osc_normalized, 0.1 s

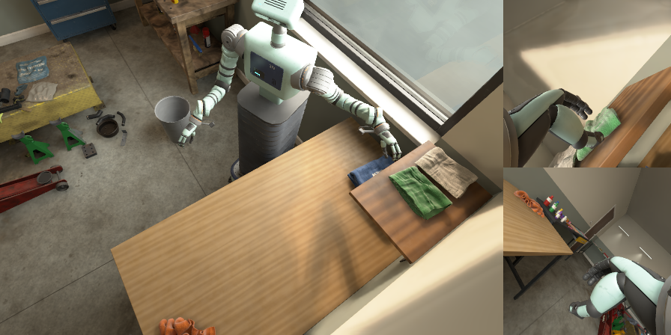R 493 -168 176, 38 0 -92, 92 0 38, 43, tips 13 12 105, 18 67 105, 3 67 105. L 36 673 351, 36 62 -70, -37 -60 -71, 34, tips 13 -16 104, 18 -62 105, 4 -62 105. Base. Camera 907 558 1342, -39 -28 -88, -63 78 3

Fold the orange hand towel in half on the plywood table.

[0.000, 0.000, 0.000, 0.000, 0.000, 0.000, -0.06, 0.000, 0.000, 0.000, 0.000, 0.000, 0.000, 0.000, 0.000, 0.000, 0.028, -0.052, 0.039, -0.058, 0.024, -0.086, 0.16, 0.000, 0.000, 0.000, 0.000, 0.000, 0.000, 0.000, 0.000, 0.000, 0.000, 0.000, 0.000]
